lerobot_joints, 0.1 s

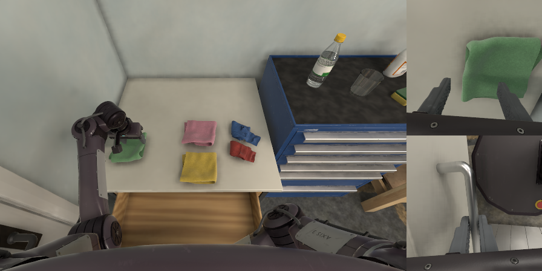R joints 28 -3 -122 83 -45 -77 76, 96 63 707, 32 -1 -95, -95 0 -32, 12. L joints 18 2 18 84 -57 -90 39, 553 279 887, 21 0 -98, 1 100 0, 66. Torso joints 822. Base. Head 0 54. Camera 127 1 1522, 58 0 -81, 0 -100 0
{"right_j1.pos": 27.6, "right_j2.pos": -2.8, "right_j3.pos": -121.8, "right_j4.pos": 82.5, "right_j5.pos": -44.8, "right_j6.pos": -76.8, "right_j7.pos": 76.1, "right_grip.pos": 11, "left_j1.pos": 17.8, "left_j2.pos": 1.7, "left_j3.pos": 17.6, "left_j4.pos": 84.1, "left_j5.pos": -57.3, "left_j6.pos": -90.0, "left_j7.pos": 39.4, "left_grip.pos": 60, "t1.pos": 821.7, "forward.pos": 0.0, "left.pos": 0.0, "turn_left.pos": 0.0, "pan.pos": 0.0, "tilt.pos": 54.4}

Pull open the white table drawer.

{"right_j1.pos": 27.2, "right_j2.pos": -3.0, "right_j3.pos": -122.2, "right_j4.pos": 82.5, "right_j5.pos": -44.1, "right_j6.pos": -76.7, "right_j7.pos": 76.4, "right_grip.pos": 7, "left_j1.pos": 17.8, "left_j2.pos": 1.6, "left_j3.pos": 17.6, "left_j4.pos": 84.2, "left_j5.pos": -57.4, "left_j6.pos": -90.1, "left_j7.pos": 39.4, "left_grip.pos": 60, "t1.pos": 821.6, "forward.pos": 0.1, "left.pos": 0.1, "turn_left.pos": 0.0, "pan.pos": 0.0, "tilt.pos": 54.4}
